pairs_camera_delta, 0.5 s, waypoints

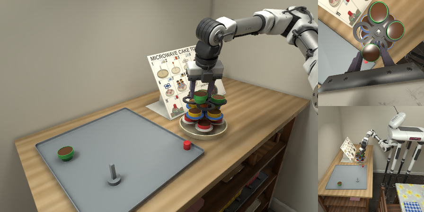R 149 -46 741, 1 74 67, 100 -6 6, 51. Base. Camera 482, -4 -89 -46

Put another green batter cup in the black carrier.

position x=+22 y=-4 z=+2 rotation rx=-0.5 ry=+0.7 rz=+0.4 grip=-4 | base forward=+0 left=+0 turn_left=+0.0
